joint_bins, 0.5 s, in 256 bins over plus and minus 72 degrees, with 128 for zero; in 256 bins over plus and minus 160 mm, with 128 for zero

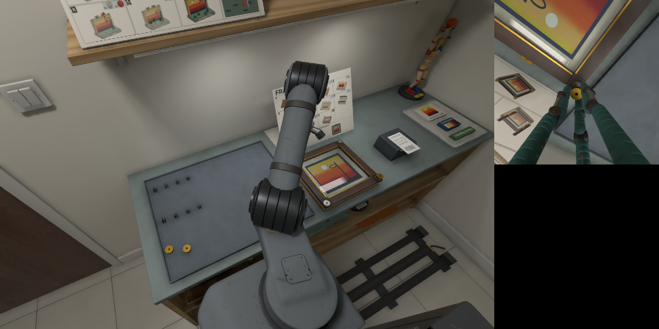R joints 13 29 53 86 -13 48 -134, 532 -325 70, 0 -1 -100, -98 18 0, 24. Torso joints 754. Base. Head -26 50. Camera 9 137 823, 58 -28 -77, -43 -90 0

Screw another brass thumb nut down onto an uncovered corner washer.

128 128 131 127 129 125 128 31 128 128 128 128 128 128
